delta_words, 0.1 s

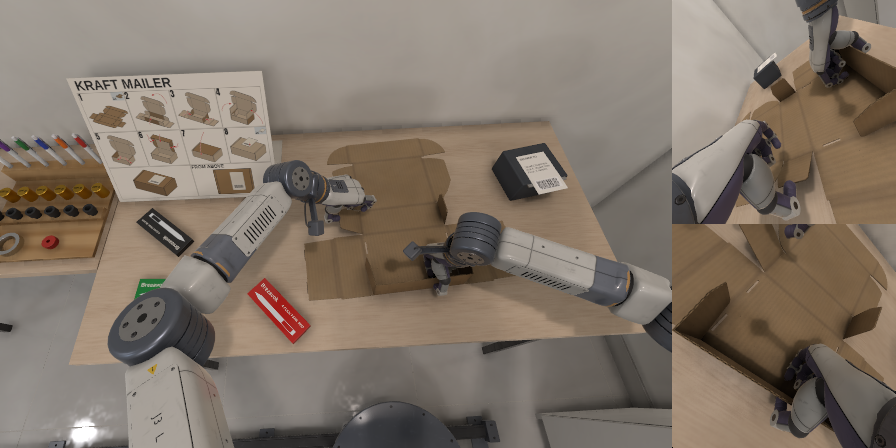R 210 718 224, 5 87 -49, -10 50 86, 12, tips 17 26 107, 18 62 104, 6 44 67, -10 42 59, -22 41 54. L 24 682 383, 10 99 4, -94 10 -32, 33, tips 15 -14 108, 15 -81 110, 6 -43 74, -10 -40 66, -21 -39 60. Base. Camera 728, -1 88 47, 100 2 0

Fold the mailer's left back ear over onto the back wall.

R right 1 down 10 near 4 tipnear 2 open 2t500500499i499505503m500500503r500499503l501499503 L right 22 up 9 away 3 tipaway 0 close 3t502497500i500500501m500500500r500500501l501500500 B500500500
